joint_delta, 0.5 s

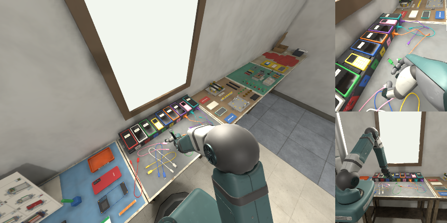R joints -70 39 122 -17 85, 215 517 93, -41 61 -68, 89 10 -45, 13, tips 17 26 105, 18 65 105, 6 44 73. Torso joints 698. Base. Head 52 50. Camera -13 234 825, 40 51 -77, 79 -62 0

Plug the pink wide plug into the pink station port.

R490503392786625508t500496501i499506502m499500501 B500500500
